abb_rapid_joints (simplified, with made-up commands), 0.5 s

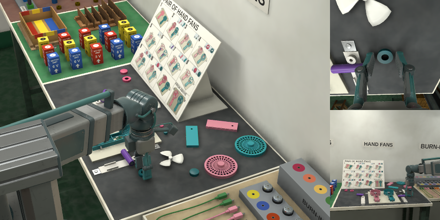R joints 63 77 47 39 0 -77 27, 290 -474 19, 0 0 -100, -100 -1 0, 42. Torso joints 659. Camera -844 -40 1084, 75 -33 -58, -41 -91 -1
MoveAbsJ [63.1,77.1,46.7,38.8,-0.1,-77.2,26.6], v10, fine, tool0;
g_MoveTo 42.2;
Set_torso [658.5];

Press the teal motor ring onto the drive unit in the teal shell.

MoveAbsJ [63.1,76.8,47.0,39.1,-0.1,-76.9,27.0], v10, fine, tool0;
g_MoveTo 19.2;
